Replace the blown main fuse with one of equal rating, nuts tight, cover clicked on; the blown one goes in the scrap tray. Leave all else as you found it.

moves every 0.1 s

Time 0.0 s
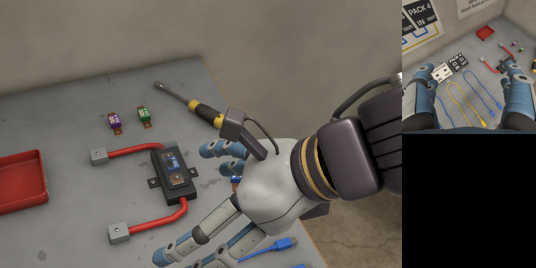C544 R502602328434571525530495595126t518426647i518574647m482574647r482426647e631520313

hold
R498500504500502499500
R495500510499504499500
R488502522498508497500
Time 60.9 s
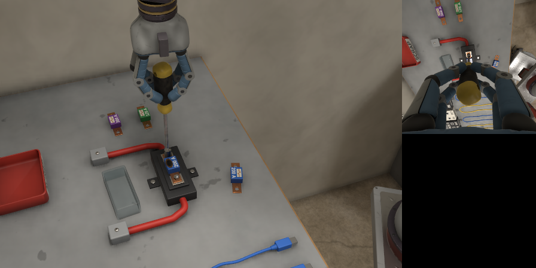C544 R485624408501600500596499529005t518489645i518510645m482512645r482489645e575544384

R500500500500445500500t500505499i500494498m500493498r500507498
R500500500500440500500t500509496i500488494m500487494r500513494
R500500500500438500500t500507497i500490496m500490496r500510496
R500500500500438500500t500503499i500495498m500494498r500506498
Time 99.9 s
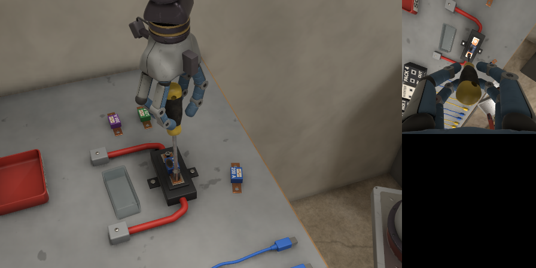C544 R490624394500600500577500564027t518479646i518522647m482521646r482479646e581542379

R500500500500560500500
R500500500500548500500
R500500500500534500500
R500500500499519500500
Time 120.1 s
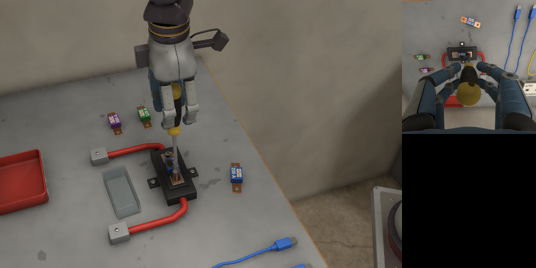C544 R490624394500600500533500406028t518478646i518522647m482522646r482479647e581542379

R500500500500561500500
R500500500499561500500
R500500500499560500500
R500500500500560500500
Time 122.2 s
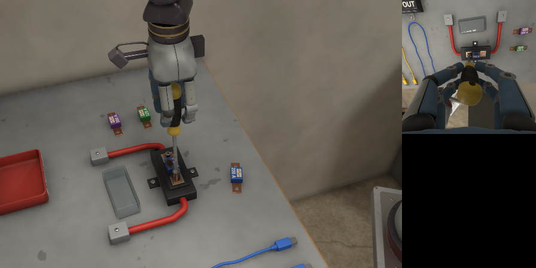C544 R490624394500600500468500595019t518484646i518518647m482519647r482482647e581542379

hold
Rt500503501m500493499
Rt500504500m500492498
Rt500505500m500490497
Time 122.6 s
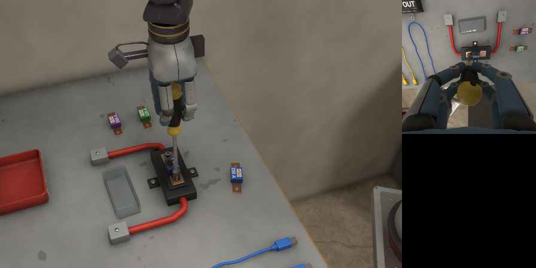C544 R490624394500600500468500595009t518488647i518512647m482513647r482489647e581542379

Rt500506498m500490496
Rm500490496
Rt499506497
hold
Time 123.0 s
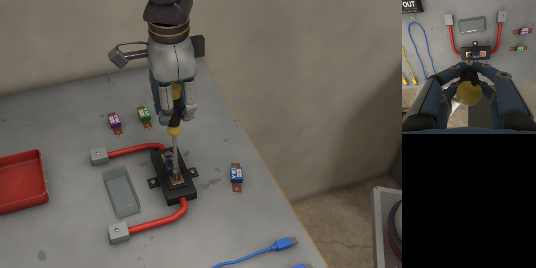C544 R490624394500600500468500595007t519489647i518512647m482511647r482489647e581542379

hold
R500500500500488500500
R500500500500474500500
R500500500500460500500
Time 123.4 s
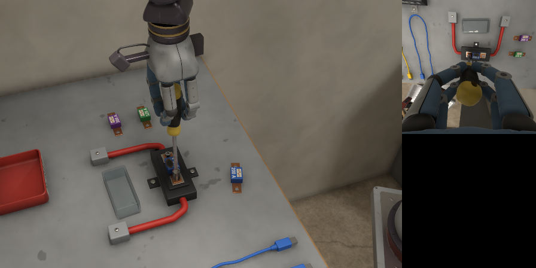C544 R490624394500600500452500588007t519489647i518512647m482510647r482489647e581542379

R500500500500451500500
R500499500500446500500
R500499500500445500500
R500500500500446500500
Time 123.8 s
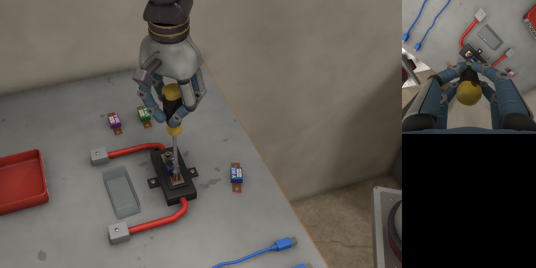C544 R490624394500600500405500532007t519489647i518512647m482510647r482489647e581542379

R500500500500446500500
R500500500500445500500
R500500500500445500500
R500500500500446500500
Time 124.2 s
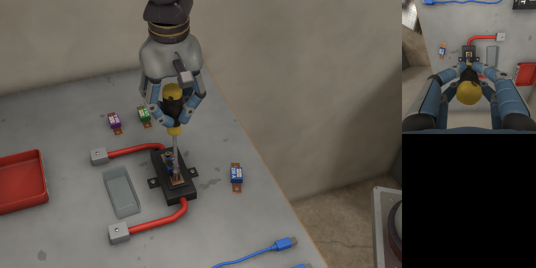C544 R490624394500600500411500455007t519489647i518512647m482510647r482489647e581542379

R500500500501446500500
R500500500501445500500
R500500500500445500500
R500500500500446500500
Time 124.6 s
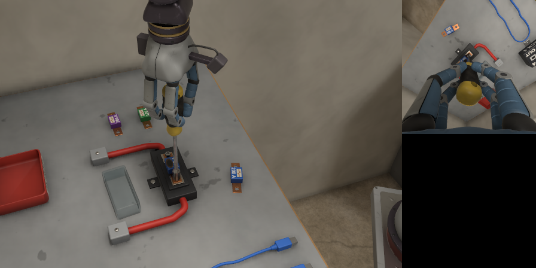C544 R490624394500600500469500405007t519489647i518512647m482510647r482489647e581542379

R500500500500446500500
R500500500500445500500
R500500500500447500500
R500500500500455500500
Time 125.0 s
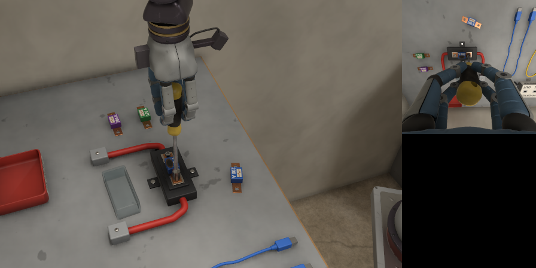C544 R490624394500600500544500410007t519490647i518512647m482510647r482489647e581542379

R500500500500465500500
R500500500500480500500
hold
hold
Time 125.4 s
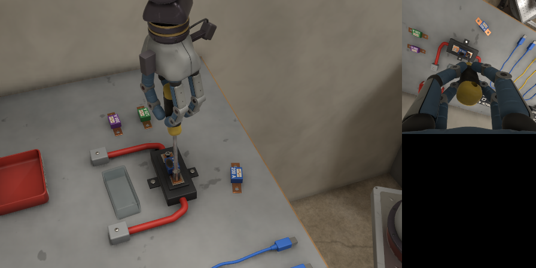C544 R490624394501600500571500430007t519490647i518512647m482510647r482489647e581542379

hold
R500494500
R500488500
R500482502500503501500
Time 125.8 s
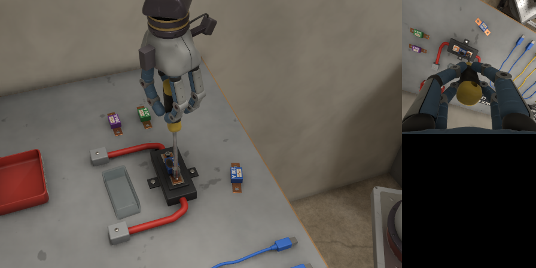C544 R490621394500600500571500429007t519489647i518512647m482510647r482489647e582542379

R499480506500509500500
R496486517500525500500
R492495527500541500500
R491500533500549500500
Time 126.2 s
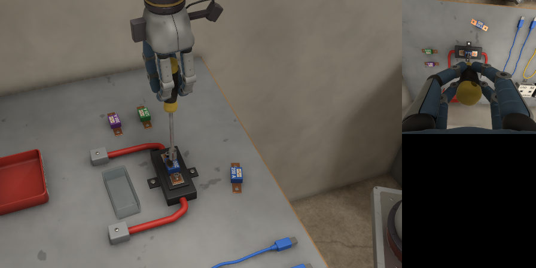C544 R488617402500600500535500406007t519489647i518512647m482510647r482489647e580542381

R492500533500550500500
R492500533500550500500
R492500533500550500500
R491500534500551500500
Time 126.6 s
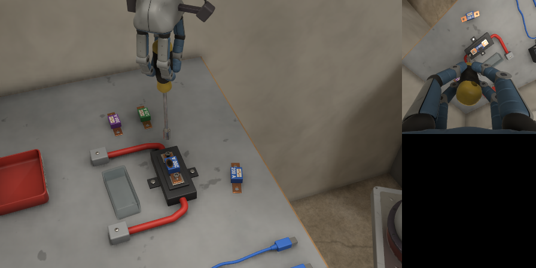C544 R484617416500600500464500407007t519489647i518512647m482510647r482489647e575545386

R492499533500551500500
R492500533500550500500
R492500533500550500500
R492500533500551500500
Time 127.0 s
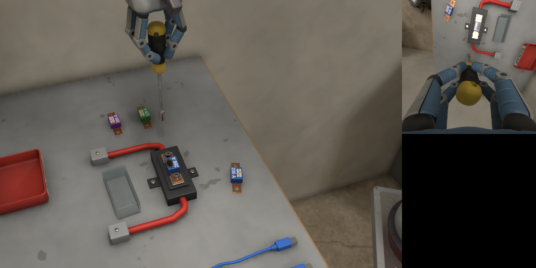C544 R481617430500600500410500455007t519489647i518512647m482510647r482489647e568549392

R492500533500551500500
R492500533500550500500
R492500533500550500500
R491499533501550500500
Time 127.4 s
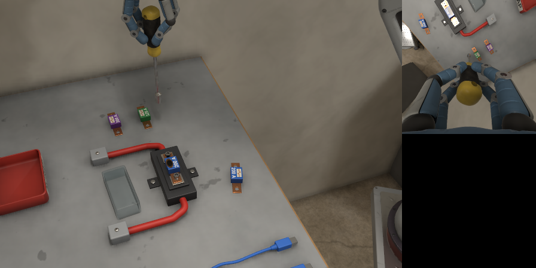C544 R478617442500600499402500518007t519489647i518512647m482510647r482489647e562554400

R491500533501551500500
R492500533500551500500
R493500533500550500500
R491501533500550500500
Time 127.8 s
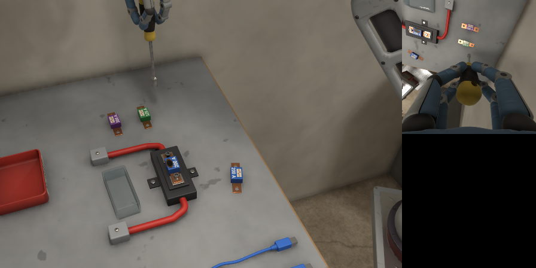C544 R475617457501600500439501579007t519489647i518512647m482510647r482489647e555561408

R492504532500549500500
R493517527500541500500
R495529519501530500500
R497534510501516500500
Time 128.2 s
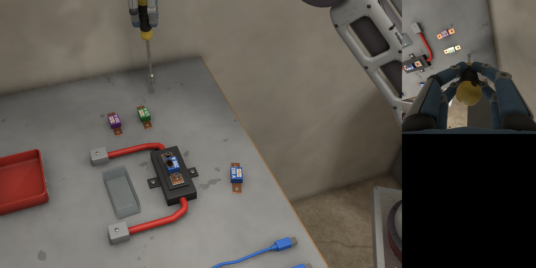C544 R471625468501600500497500600007t519489647i518512647m482510647r482489647e549569416

R500529504501506501500
R501521500
R500513499500500500500
hold
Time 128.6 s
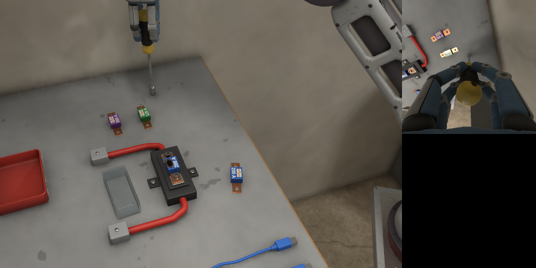C544 R471633469500600500499500600007t519490647i518512647m482510647r482489647e550569416

R500502500
Rt499499500m500502500
Rt498498500i500498500m500503500
Rt498498499i500497499m500503500
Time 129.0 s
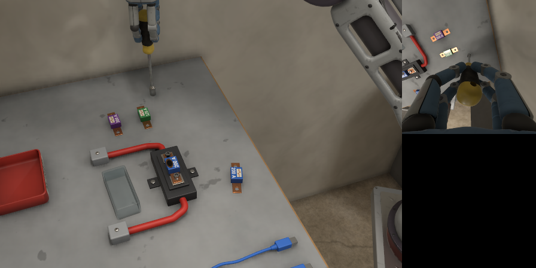C544 R471633469500600500499500600008t518487647i518511647m482513647r482489647e550569416

hold
Rt499491499i500508500m500506500r500492500
Rt500486499i500507499m500508499r500493499
Rt500486500i500507499m500508500r500493499
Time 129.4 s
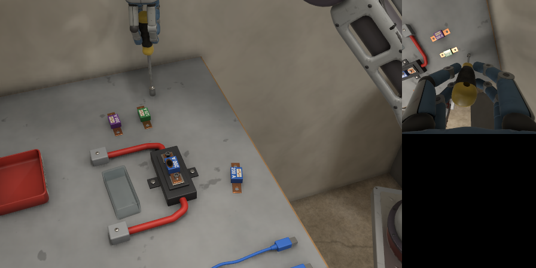C544 R471634469500600500499500600024t517476646i518516646m482519646r482484646e550569416

Rt501488500i500506500m500503500r500493499
Rt501501501i500504501m500499500r500496500
Rt501508501i500502501m500498500r500499501
Rt500510500i500500501
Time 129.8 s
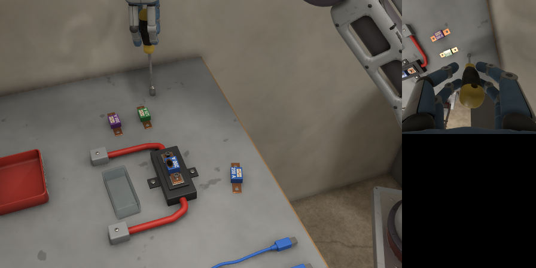C544 R471634469500600500499500600028t518476647i518520646m482520646r482479646e550569416

Rt500506500
Rt500503500
hold
hold
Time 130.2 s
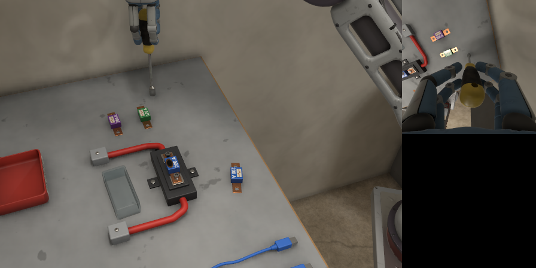C544 R471634469500600500499500600024t518480647i518520647m482520646r482480647e550569416

hold
R500500500500515500500
R500500500500531500500
R500500500500541501500
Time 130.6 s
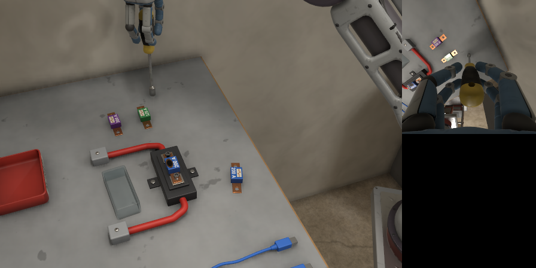C544 R471634469500600500527500596024t518480647i518520647m482520646r482480647e550569416

R502500499500541501500
R508498494501528503500
R515498489503513504500
R523500483504504506500
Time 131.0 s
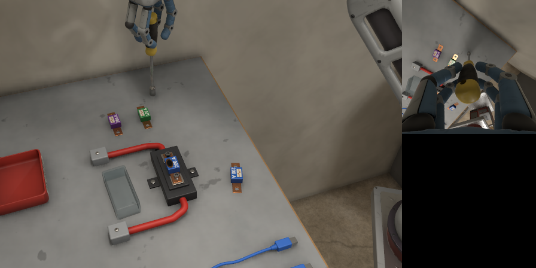C544 R476633466496600503558500581024t518480647i518520647m482520646r482480647e555563412

R528508480504501506500
R534515476505500507500
R535522474505500507500
R535526475505500507500
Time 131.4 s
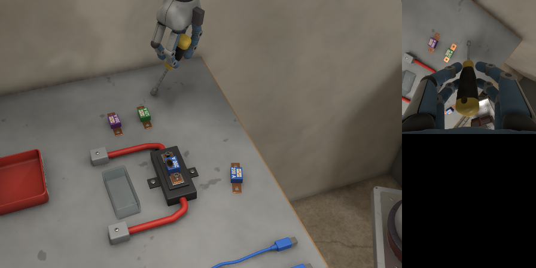C544 R489640456486598510559500581024t518480647i518520647m482520646r482480647e571549401

R532532477506500507500
R529536479506500507500
R525540481505500507500
R521541485505500507500
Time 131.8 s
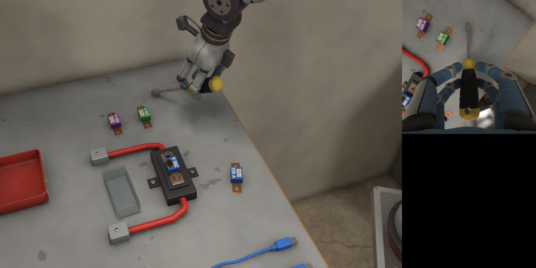C544 R500656448475595518559500581024t518480647i518520647m482520647r482480647e582543394

R516539489505500507500r500501500
R511533493504500505500
R506526496503500504500r500502499
R504520497502499504500m500499500r500503499
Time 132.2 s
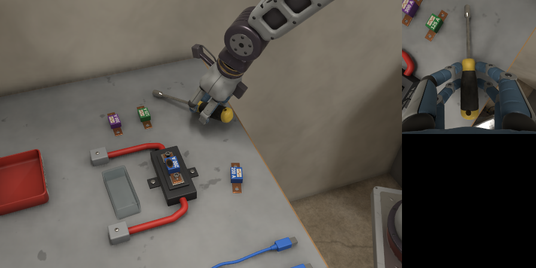C544 R504669445468592523558500581024t518480647i518520647m482520647r482480647e581544394

R503516498502500503500
R502510499
R500504499m500498500
R500502500500500500500i500499499m500497500
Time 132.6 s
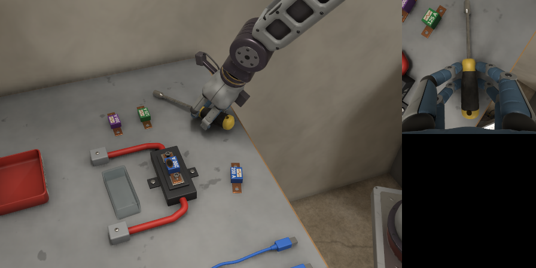C544 R505672445466591525559500581024t518480647i518520647m482520647r482481646e580544395

Rr500501500
Ri500498499
hold
Ri500500501m500498500r500499500
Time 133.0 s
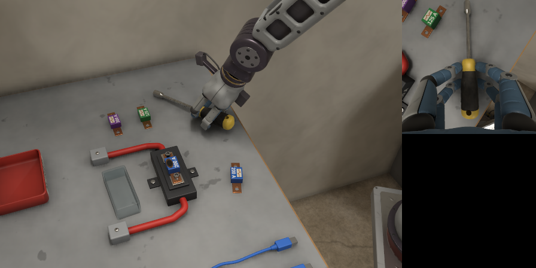C544 R505672445466591525558499581023t518480647i518519646m482520647r482481647e580544395

Ri500500501m500499500r500499500
Ri500501500m500501500
Rt500499500
Rt500498500i500501499m500502500r500499500
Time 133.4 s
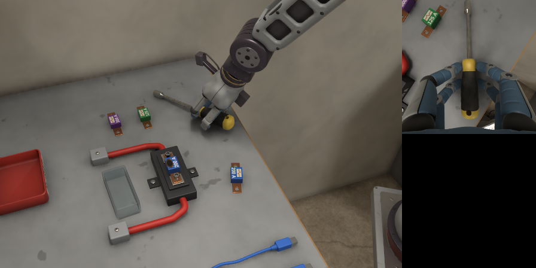C544 R505672445466591525558499581025t518480647i518520647m482520646r482481646e580544395

Rt500498500i500502500r500498500
Rt500496500i500504500m500504500r500495500
Rt500494500i500507500m500509501r500490501
Rt500491500i500510500m500514501r500485501
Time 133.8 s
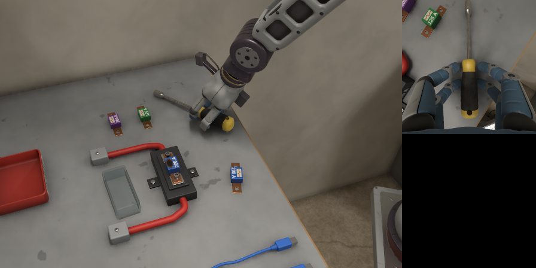C544 R505672445466591525558500581036t518474647i518526646m482523646r482477646e580544395

Rt500491500i500509500m500517501r500483501
Rm500516500r500484500
Rt500498500m500513500r500487500
Rm500510500
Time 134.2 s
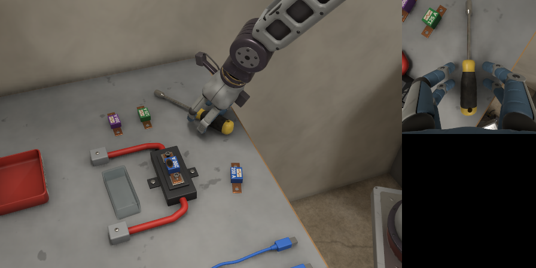C544 R505672445466591525558500581050t518467647i518533647m482537646r482462646e580544395

hold
Rm500504501r500498501
Rm500502501r500499501
Rm500500501r500500501
R500500500m500499501r500501501
R500494500m500498501r500502501
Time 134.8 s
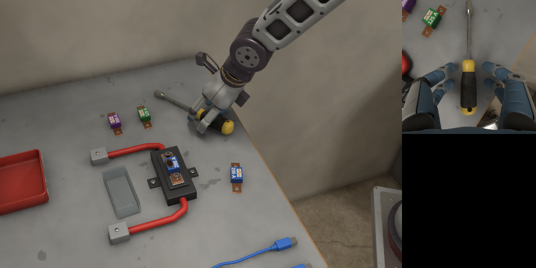C544 R505672445466591525558500581050t518467647i518533647m482539647r482461647e580544395

R500487500m500497501r500503500
R500478501m500496500r500504500
R500475500m500496500r500504500
R500478500m500497499r500503500
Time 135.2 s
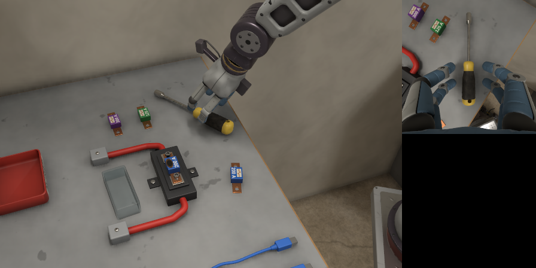C544 R505663444466591525559500581050t518467647i518533647m482534647r482466647e585542392

R499484500
R500492500
R500497500
hold
hold
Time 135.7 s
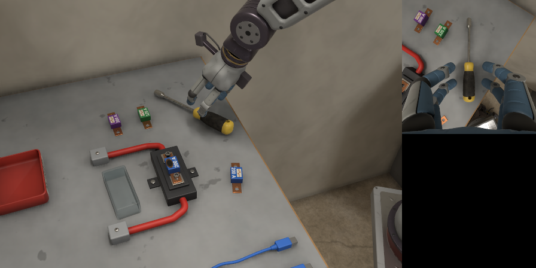C544 R505660445466591525559500581050t518467647i518533647m482533646r482467647e587541391

hold
Rt500498500i500502501m500502501r500498500
Rt500488503i500512503m500512503r500489502
Rt500476503i500526503m500526503r500474503
Rt500466500i500534500m500534500r500466500
Ri500529497m500529497r500471497
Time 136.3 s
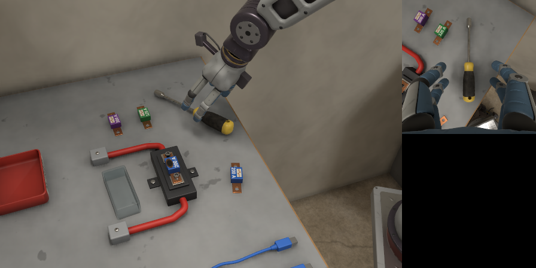C544 R505660445466591525559500581099t518443650i518557650m482558650r482442650e587541391

Rt500483496
hold
Rt500496499i500502499m500502499
Rt500499500
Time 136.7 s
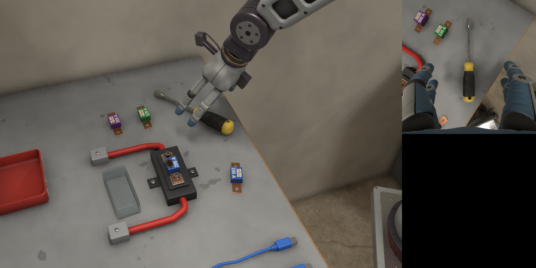C544 R505660445466591525559500581126t518426646i518574647m482574647r482426647e587541391

R500500498500498499500t500506501i500498500m500498500r500501500
R497500489503488495500t500511500i500495500m500495500r500505500
R493500477506476490500t500512500i500492500m500492500r500508500
R490500466507464485500t500509500i500491500m500490500r500510500
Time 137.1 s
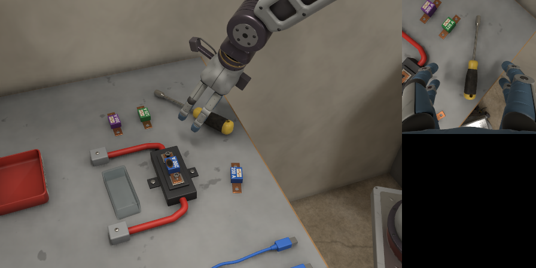C544 R504660440469592523544492590116t518436647i518568647m482568647r482432647e586541389

R488499459508455483500t500506500i500490500m500490500r500510500
R487499456507451483500t500505500i500490500m500490500r500510500
R487499455506450483500t500504500i500490500m500490500r500511500
R486500456504450484500t500505500i500489500m500489500r500511500
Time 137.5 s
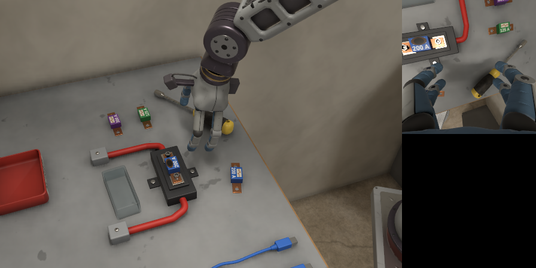C544 R499659422479597515474479594096t518444647i518556647m482556647r482444647e583542385

R487500456502450485500t500505500i500489500m500489500r500511500
R487500456501449486500t500506499i500489497m500489496r500511496
R487499455499449488500t500507499i500489492m500489491r500511491
R487500456497449489500t500508498i500490488m500489487r500510487
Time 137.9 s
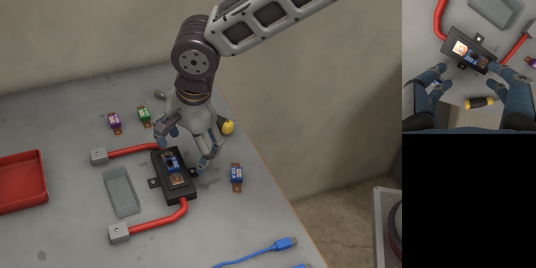C544 R494659405490599508420487558077t518450647i518543645m482543645r482458645e576544382

R488501459497452491500t500509495i500490487m500490488r500510488
R491507471497466494500t500509492i500491491m500490492r500509492
R495511485498481497500t500509489i500490496m500490497r500510497
R498510495t500509489i500490499m500490499r500510499
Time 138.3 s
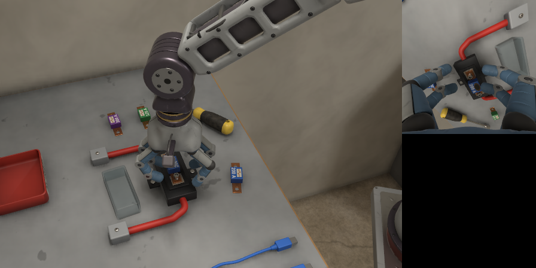C544 R490662390500600501400500503049t518464638i518529631m482528631r482472631e569547379

R500503498499498500500t500509493m500495500r500506500
Rt500508497i500494500m500495500r500506500
Rt500506499i500495500m500496500r500505500
Rt500505500
